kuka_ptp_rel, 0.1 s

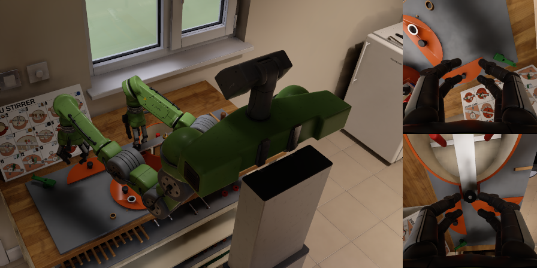R joints -29 46 25 42 120 147 -26, 605 92 184, 0 0 -100, -100 8 0, 30, tips 18 -23 147, 18 23 147, -18 23 147, -18 -23 147. L joints 16 26 60 28 118 150 -17, 606 353 199, 0 -1 -100, 48 87 -1, 30, tips 18 23 146, 18 -23 147, -18 -23 146, -18 23 147. Torso joints 726. Base. Camera -586 688 1367, 60 -47 -65, -57 -82 7

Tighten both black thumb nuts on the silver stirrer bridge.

R: PTP_REL {A1 -0.16, A2 1.60, A3 -1.86, A4 -0.63, A5 1.01, A6 -1.40, A7 1.22}
R: GRIP(29.5)
L: PTP_REL {A1 0.29, A2 1.20, A3 -1.75, A4 0.00, A5 0.78, A6 -0.79, A7 0.41}
L: GRIP(29.9)
SET_base({forward -0.9, left -0.9, turn_left -0.03})
